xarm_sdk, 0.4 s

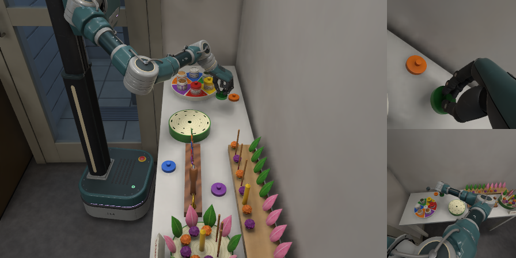R 576 -66 93, 0 0 -100, 99 13 0, 7, tips 15 34 124, 24 55 126, 6 58 125, -10 41 57, -21 41 51. Base. Camera 560 -1229 841, -7 76 -64, 99 10 2
arm.set_servo_cartesian([576.1, -66.0, 93.0, 179.7, 0.0, 97.2])
arm.set_gripper_position(63)
arm.move_thumb(15.1, 34.4, 124.2)
arm.move_index(24.0, 55.3, 125.5)
arm.move_middle(5.7, 57.7, 125.4)
arm.move_ring(-9.7, 41.3, 57.1)
arm.move_little(-21.5, 40.6, 51.3)
base.move(0.0, 0.0, 0.0)

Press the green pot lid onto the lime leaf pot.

arm.set_servo_cartesian([543.0, 21.3, 119.9, 179.8, 0.0, 97.3])
arm.set_gripper_position(0)
arm.move_thumb(15.1, 43.3, 121.2)
arm.move_index(23.1, 50.6, 124.0)
arm.move_middle(5.6, 52.7, 123.4)
arm.move_ring(-10.6, 42.0, 56.5)
arm.move_little(-21.3, 41.3, 50.8)
